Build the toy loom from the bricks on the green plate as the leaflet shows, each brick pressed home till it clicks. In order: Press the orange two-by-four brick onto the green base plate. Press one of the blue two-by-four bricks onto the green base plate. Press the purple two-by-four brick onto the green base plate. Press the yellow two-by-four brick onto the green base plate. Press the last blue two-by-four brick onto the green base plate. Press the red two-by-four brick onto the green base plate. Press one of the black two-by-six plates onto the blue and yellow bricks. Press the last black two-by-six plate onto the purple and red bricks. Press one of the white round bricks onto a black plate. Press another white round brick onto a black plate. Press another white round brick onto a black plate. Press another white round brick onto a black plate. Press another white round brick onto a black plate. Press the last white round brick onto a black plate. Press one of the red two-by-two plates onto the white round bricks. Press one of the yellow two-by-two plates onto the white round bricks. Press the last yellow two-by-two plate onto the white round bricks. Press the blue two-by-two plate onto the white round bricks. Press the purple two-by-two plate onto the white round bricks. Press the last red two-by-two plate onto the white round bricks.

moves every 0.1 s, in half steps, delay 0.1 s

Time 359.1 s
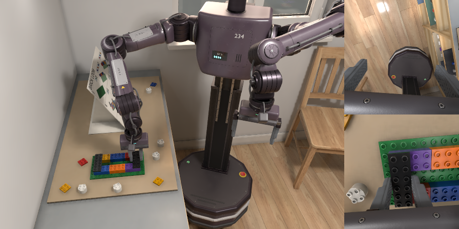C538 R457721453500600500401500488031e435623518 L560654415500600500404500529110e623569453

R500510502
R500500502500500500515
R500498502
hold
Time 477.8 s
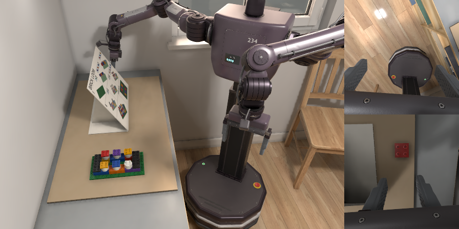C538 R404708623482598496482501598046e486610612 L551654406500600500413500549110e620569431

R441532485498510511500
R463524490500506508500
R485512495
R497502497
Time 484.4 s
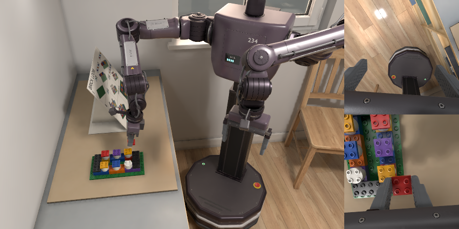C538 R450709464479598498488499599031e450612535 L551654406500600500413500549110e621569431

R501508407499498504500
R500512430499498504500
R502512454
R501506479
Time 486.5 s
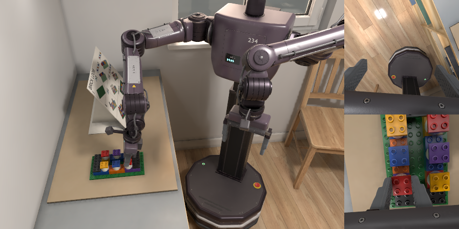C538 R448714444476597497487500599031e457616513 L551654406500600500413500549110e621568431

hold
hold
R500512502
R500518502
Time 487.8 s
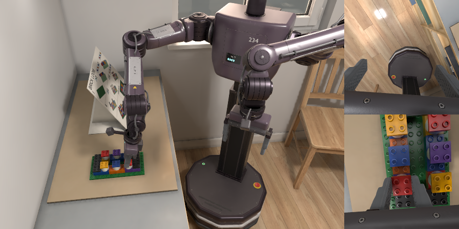C538 R448715444475597497488500599031e458617512 L551654406500600500413500549110e620569431

R501498504500500500500
hold
hold
hold
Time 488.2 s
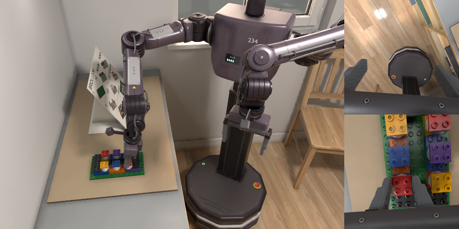C538 R448715444476597497488500599040e457617513 L551654406500600500413500549110e621568431

hold
hold
R502484501
R500468502
R491450506501500494500
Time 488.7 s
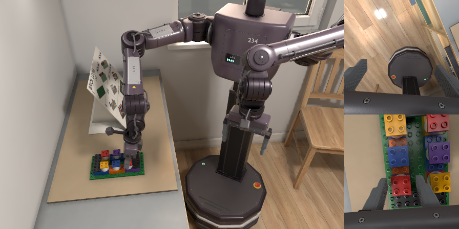C538 R448714444476597497488500599046e457616513 L551654406500600500413500549110e621568431

R481436515502500489529
R461432526501500487500e488466527
R446436533503500485500e490460527
R437442537502500483500e495452522
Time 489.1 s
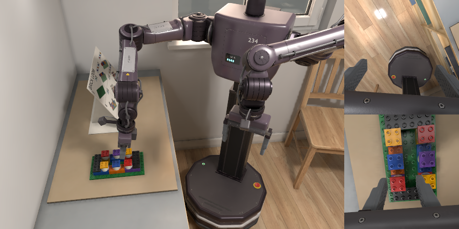C538 R443702447482598498488500599046e454610519 L551654406500600500413500549110e621568431

R433446538502500483500e498460517
R436448535503500485500e500472510
R446458533501500487500
R458468524502500491500
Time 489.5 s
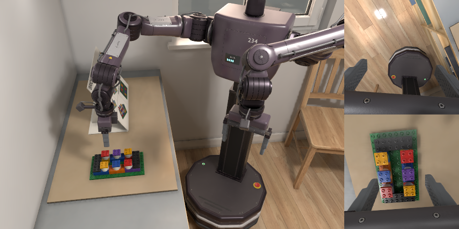C538 R429690455495600499488500599075e453601524 L551654406500600500413500549110e621568431

R471476517503500495500
R490486509501500498500e507490486
R499494504
hold
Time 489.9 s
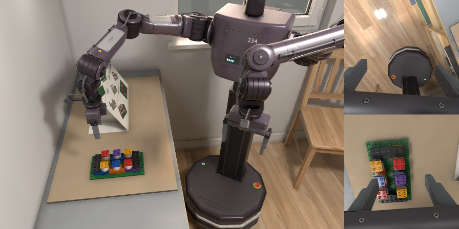C538 R422685459500600500488500599075e454599524 L551654406500600500413500549110e621568431

hold
hold
hold
hold
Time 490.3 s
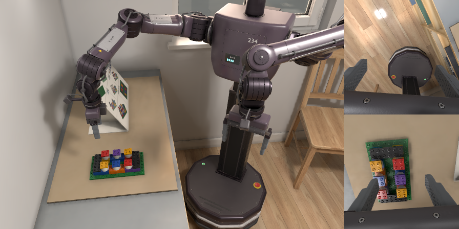C538 R422685459500600500488500599075e454599524 L551654406500600500413500549110e621568431

hold
hold
hold
hold
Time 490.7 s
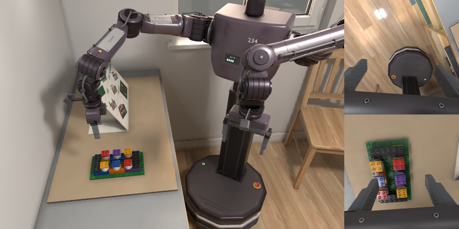C538 R422685459500600500488500599075e454599524 L551654406500600500413500549110e621568431

done
